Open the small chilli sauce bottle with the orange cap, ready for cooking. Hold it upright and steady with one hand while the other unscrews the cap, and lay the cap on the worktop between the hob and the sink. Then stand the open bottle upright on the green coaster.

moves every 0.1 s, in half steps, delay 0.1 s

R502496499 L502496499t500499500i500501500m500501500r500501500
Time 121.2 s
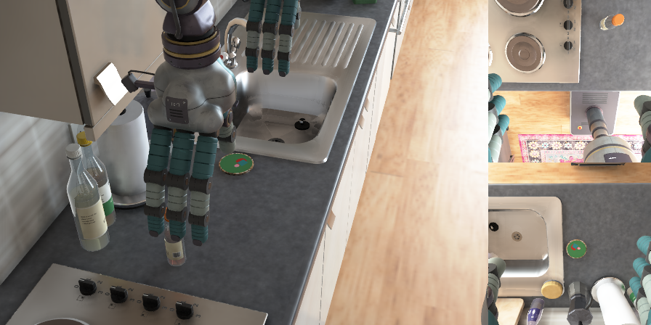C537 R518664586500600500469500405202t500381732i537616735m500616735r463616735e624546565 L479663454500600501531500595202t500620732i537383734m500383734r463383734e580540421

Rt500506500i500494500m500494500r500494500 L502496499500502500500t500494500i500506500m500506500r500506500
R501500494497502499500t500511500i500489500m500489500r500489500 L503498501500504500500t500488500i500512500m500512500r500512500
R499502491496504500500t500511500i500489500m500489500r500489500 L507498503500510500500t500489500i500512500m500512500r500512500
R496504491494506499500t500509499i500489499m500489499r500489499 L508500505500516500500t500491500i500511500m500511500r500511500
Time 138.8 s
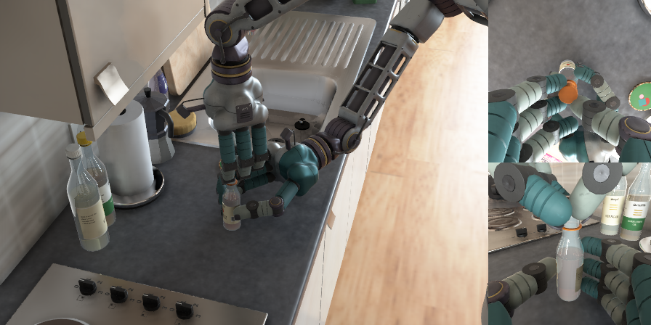C537 R488741528420514441441500581035t500468731i537528734m500530734r463529734e624650621 L490714530500600500466500594004t500515730i537483735m500483733r463502728e578570489

hold
L501488494
L500478488
L492470469
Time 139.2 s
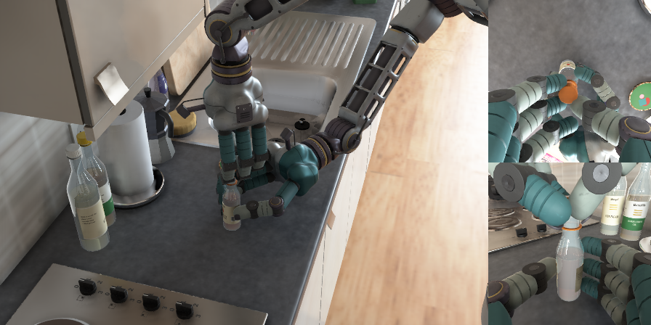C537 R488741528420514441441500581035t500468731i537528734m500530734r463529734e624650621 L490713530500600499467501594004t500515730i537483735m500483733r463502728e578570489

L482470447
L472486423
L467506409
R500498500 L470536410502498499500
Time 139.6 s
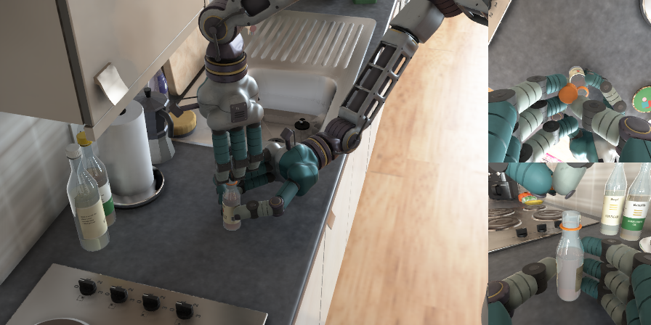C537 R488741528420514441441500581034t500468731i537528734m500530734r463529734e624650621 L487708520500600500467500594004t500515730i537483735m500483733r463502728e577566484

R502492506500502500500 L473556422
R504484517500504500500 L481576438500500500500
R506474527500506500500 L488586455
R506470542500508500500 L493588471
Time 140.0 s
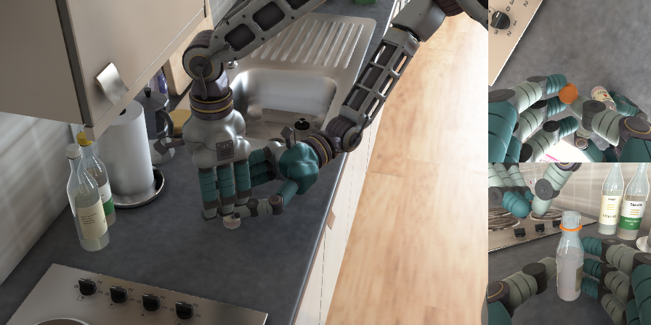C537 R488740530419514443442500582035t500468731i537528734m500530734r463529735e625649622 L480720504501600500466500594004t500515730i537483735m500483733r463502728e568569477

R504472554499510503500i500486495r500483493 L498586482
R507476569499514503500 L500576488t500481491i500525488
R506480579498516501500 L501564494
R507484588501516502500 L503550498
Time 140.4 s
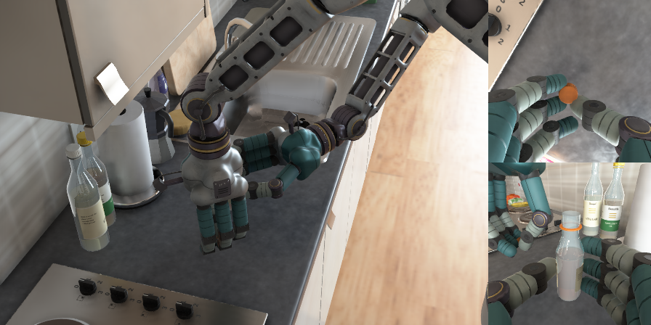C537 R489736542415514449449500586035t500468731i537528734m500530734r463529734e632645625 L479739499501600500466501594004t500515730i537483735m500483733r463502728e561579478

R507486588499516503500 L502538499
R507492588498516501500 L502524496
R507494588500516500500 L501512497
R507496584501516502500 L501504497
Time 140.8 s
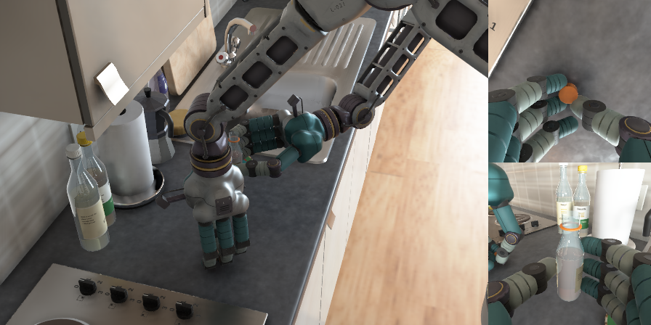C537 R490734562410514460459501591034t500468731i537528734m500530734r463529734e641642628 L479749499501600500466501594004t500515730i537483735m500483733r463502728e558585480

R507500577501516502500e529518508
R504504569500516500500e523518506 Lt500481492i500523489m500512496
R504506557500514500500
R504504543501510502500
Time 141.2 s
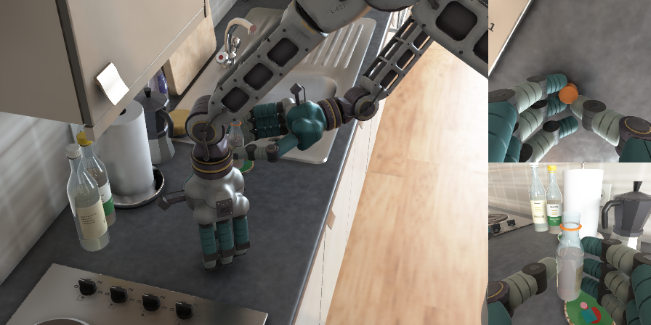C537 R491734580406514470470500595034t500468731i537528734m500530734r463529734e647642630 L479749499500600500466500594004t500515730i537483734m500483733r463502728e558586479

R502500532501508502500
R501504521
R502502511500504500500
R502500503
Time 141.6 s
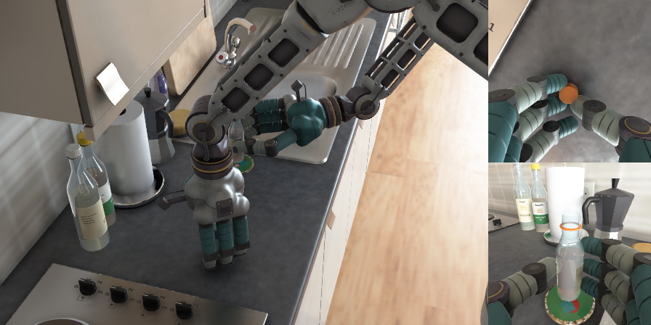C537 R491736588404514475475500597034t500468731i537528734m500530734r463529734e649643630 L479749499500600500466500594004t500516730i537484734m500483734r463502728e559586479

R502496499
L502498499
hold
Lt500485494i500518492m500509497
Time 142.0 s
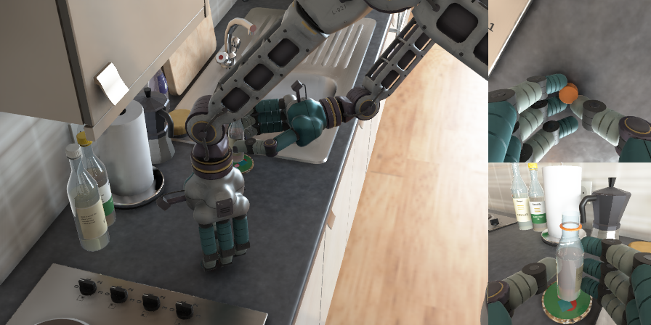C537 R491737589404514476476500597034t500468731i537528734m500530734r463529734e649644630 L479749499500600500466500594004t500516730i537484734m500483734r463502728e559586479

R502498496 L503500498t500495498i500506498m500503499
R501500494 L502502496t500501500i500499500m500499500r500499500
R500504493 L502502496t500501500i500499500m500499500r500498500
R498506494500502500500 Lt500501500i500498500m500498500r500497500
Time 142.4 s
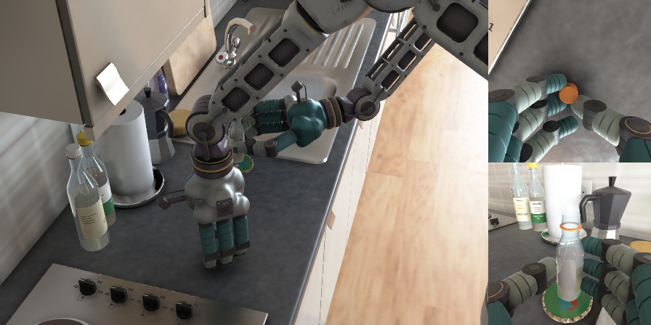C537 R491737589404514476476500597034t500468731i537528734m500530734r463529734e649644630 L479749499500600500467500594006t500517731i537483734m500483734r463502728e559586480

R498510494 Lt500502500i500498500m500497500r500497500
R501508494 Lt500506500i500494500m500493500r500491502
R502506496 L502500496t500515501i500488500m500487500r500477504
R503506498 Lt500517501i500487500m500486500r500477505
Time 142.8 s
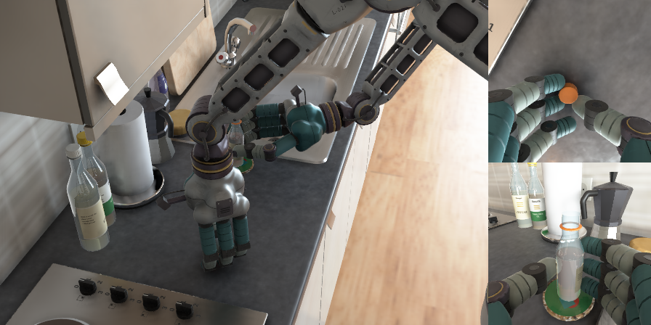C537 R491740588404514477476500597034t500468731i537528734m500530734r463529734e648647630 L479749499500600500467500594012t500519730i537480734m500479734r463498729e559586479

Lt500517502i500488501m500491501r500482504
R503508498 Lt500513502m500499501r500491503
Lt500505501i500499500m500501500r500495501
Lt500501500i500499500m500500499
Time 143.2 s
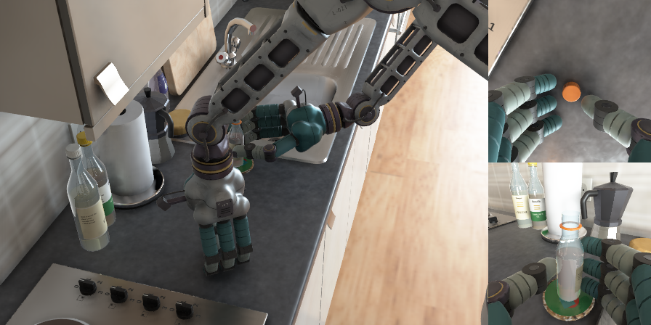C537 R491740588404513477477500597034t500468731i537528734m500530734r463529734e648647630 L479749499500600500466500594040t500535731i537467734m500467734r463474734e558586479

Lt500490498i500505499m500504499r500503499
L502500499500500500500t500480494i500510497m500509497r500509497
Rt500521493i500489497m500487496r500488496 Lt500477492i500512496m500511497r500511496
R503504498t500507498i500496499m500495499r500496499 L502494499t500491497i500504499m500503499r500502499
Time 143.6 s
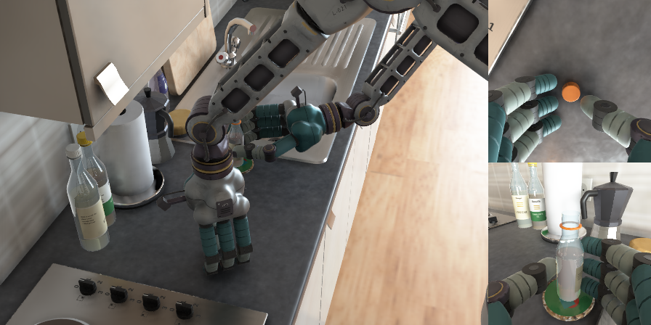C537 R491740588404513477477500597034t500468731i537528734m500530734r463529734e648647630 L479749499500600500466500594029t500528730i537470733m500471733r463476733e558586479

R503502498t500499500i500501500m500501500r500501500 L501488497t500514503i500490502m500489502r500486502
R503500498t500499500i500501500m500501500r500501500 L501480497t500528506i500482503m500481503r500477503
Rt500499500i500502500m500502500r500502500 L502474496t500525505i500484502r500481502
Rt500499500i500502500m500502500r500502500 L504464495m500491501r500489501
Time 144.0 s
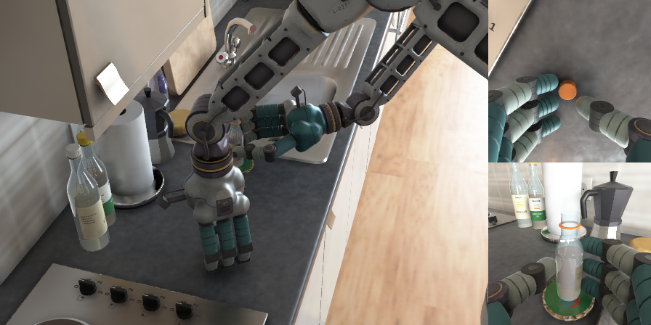C537 R491740588404514477477500597038t500465732i537530734m500532734r463530734e648647630 L479748499500600500466500594035t500530729i537467733m500466733r463468733e559585479

R503496498t500495500i500507500m500506500r500506500 L505456492
R511494498t500488499i500514499m500511500r500512500 L503448491
R520490501t500482499i500517500m500515500r500516500 L507442488
R538486507t500484500i500516500m500515500r500516500 L510436486
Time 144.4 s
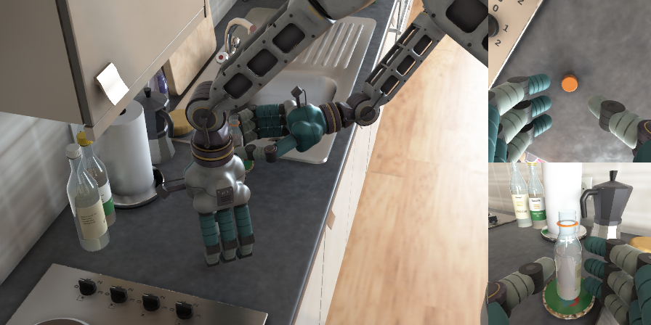C537 R491740588404514477477500597050t500460732i537537734m500538735r463537734e649647630 L479739498499600501466499594058t500544731i537458734m500458734r463458734e562579477

R551476510 L512432482
R564464511 L512432478
R569454510 L515436476
R566444510 L515442476
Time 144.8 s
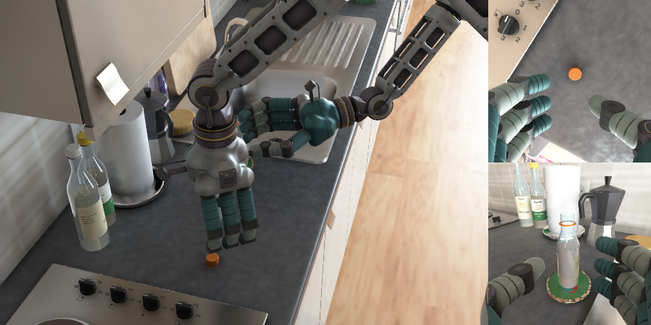C537 R502736591404514478477500597079t500445732i537552734m500552735r463552734e657640632 L482726495499600501466499594059t500545731i537458734m500458734r463458734e568569474

R559440510e546446501 L514448477
R546444508e539454498 L511458481
R535452506 L511468484
R523466502 L507480486
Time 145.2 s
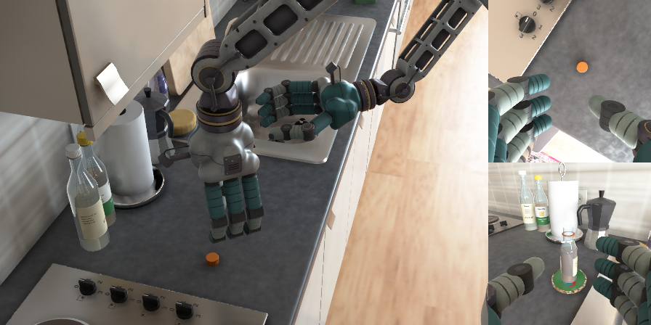C537 R514725594404515478478500597080t500444732i537552734m500552735r463552734e668627632 L485715491499600501466499594059t500545731i537458734m500458734r463458734e573561469

R512472500 L502484492
hold
hold
R501496497
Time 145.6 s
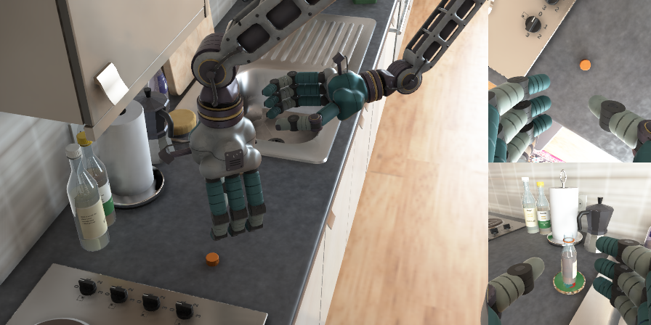C537 R518720595404515477477500597080t500444732i537552734m500552735r463552734e671621631 L485712489500600501466499594059t500545731i537458734m500458734r463458734e574560468

hold
hold
hold
hold
hold
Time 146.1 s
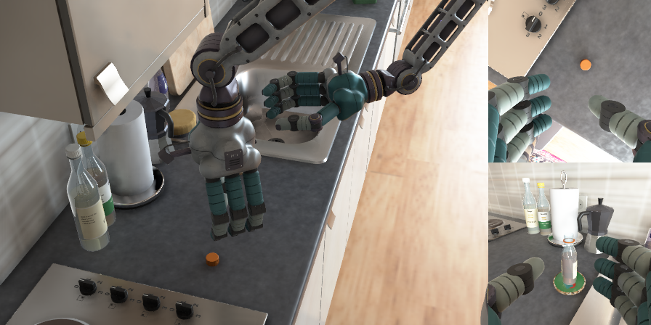C537 R518720595404514477477500597080t500444732i537552734m500552735r463552734e671622632 L485712489500600500466500594059t500545731i537458734m500458734r463458734e574560468

L503496498
hold
hold
hold
hold
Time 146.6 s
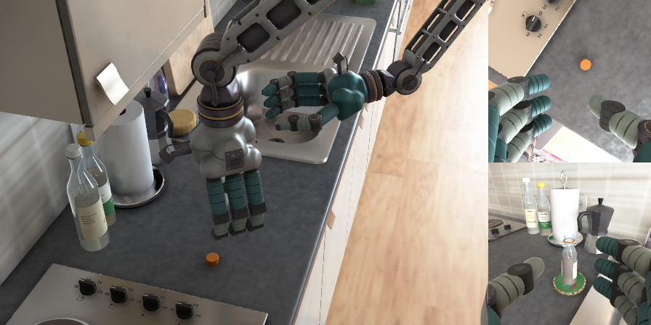C537 R518720595404514477477500597080t500444732i537552734m500552735r463552734e671622632 L486712489500600500466500594059t500545731i537458734m500458734r463458734e574560468

hold
hold
hold
hold
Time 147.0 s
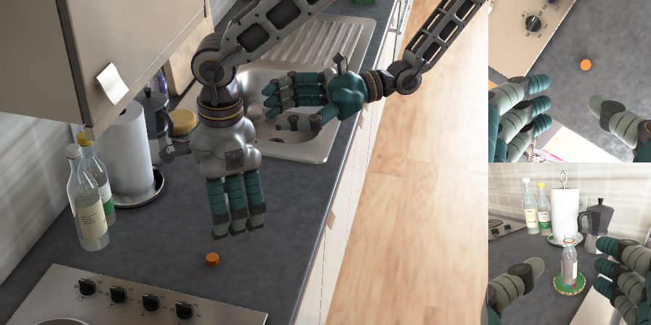C537 R518720595404514477477500597080t500444732i537552734m500552735r463552734e671622632 L486712489500600500466500594059t500545731i537458734m500458734r463458734e574560468

hold
hold
hold
hold
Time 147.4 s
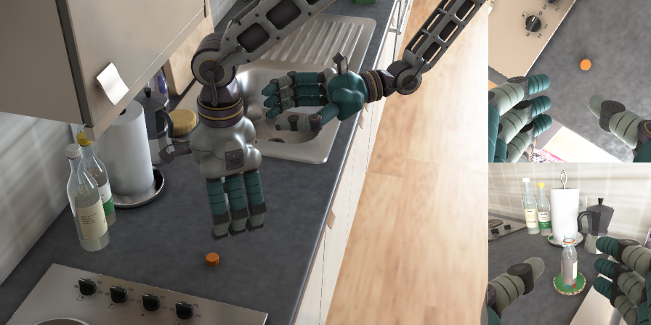C537 R518720595404514477477500597080t500444732i537552734m500552735r463552734e671622632 L486712489500600500466500594059t500545731i537458734m500458734r463458734e574560468

done
